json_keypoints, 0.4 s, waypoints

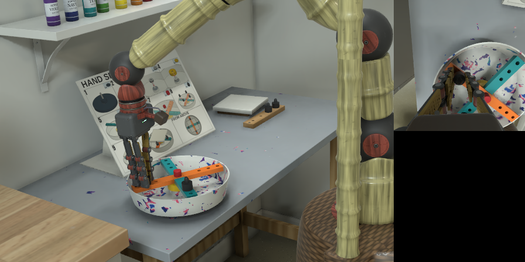R 474 316 87, -1 -4 -100, 28 -96 4, 24. Base. Camera -615 1110 703, 70 -63 -35, -69 -72 -8
{"arm": {"points": [475.2, 320.6, 207.1, 467.9, 336.4, 86.3, 480.3, 294.6, 88.0]}, "base": [0.0, 0.0, 0.000]}

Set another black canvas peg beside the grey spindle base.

{"arm": {"points": [475.4, 320.8, 204.1, 468.1, 324.2, 83.9, 479.2, 307.6, 84.4]}, "base": [0.1, 0.0, 0.000]}
